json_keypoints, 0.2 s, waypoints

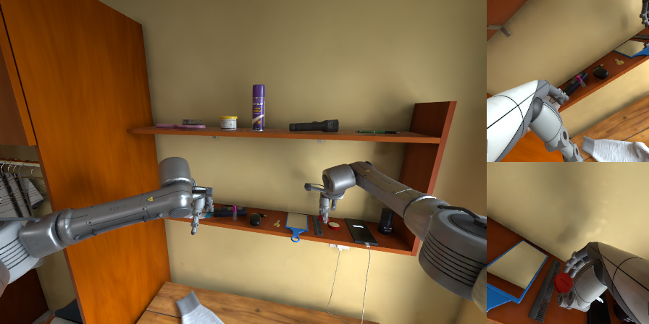R 907 -112 50, 5 0 -100, 99 -11 5, 41, tips 14 22 134, 26 79 135, 7 78 135, -11 44 68. L 689 301 105, 9 1 -100, -99 -9 -9, 104, tips 9 11 133, 26 -112 135, 7 -112 135, -11 -43 72. Camera 149 24 457, 94 24 -26, 25 -97 0
{"right": {"points": [901.0, -111.6, 170.2, 876.5, -108.7, 48.9, 936.7, -115.1, 51.8], "thumb": [13.8, 21.7, 134.3], "index": [25.9, 78.9, 135.3], "middle": [6.9, 78.1, 135.4], "ring": [-10.7, 43.7, 68.2]}, "left": {"points": [678.0, 300.2, 224.7, 627.6, 295.8, 99.5, 750.3, 306.5, 110.8], "thumb": [8.7, 10.6, 132.8], "index": [25.6, -112.3, 134.9], "middle": [6.8, -112.3, 135.4], "ring": [-10.9, -43.2, 71.6]}}

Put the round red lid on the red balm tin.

{"right": {"points": [912.1, -150.9, 166.3, 889.4, -148.7, 45.1, 946.0, -156.2, 47.9], "thumb": [13.7, 24.0, 134.1], "index": [25.8, 78.0, 135.2], "middle": [6.9, 77.3, 135.2], "ring": [-10.8, 43.6, 68.2]}, "left": {"points": [677.1, 301.0, 224.6, 627.6, 296.8, 99.0, 750.3, 307.2, 111.3], "thumb": [8.8, 10.7, 133.2], "index": [25.5, -112.5, 134.5], "middle": [6.7, -112.5, 135.3], "ring": [-11.0, -43.3, 70.9]}}
